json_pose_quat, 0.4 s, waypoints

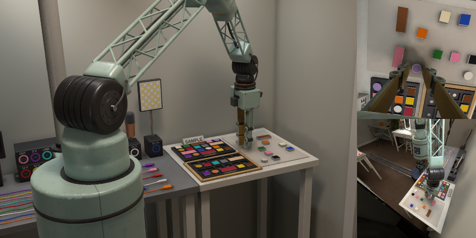R 771 522 35, 0 0 -100, -1 -100 0, 40. Base. Camera -182 -1168 795, 34 88 -32, 93 -37 -4
{"arm": {"position": [0.771, 0.522, 0.035], "rotation": [0.001, -1.000, 0.005, 0.001], "gripper": 0.040}, "base": [0.000, 0.000, 0.000]}

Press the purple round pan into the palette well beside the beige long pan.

{"arm": {"gripper": 0.020}}
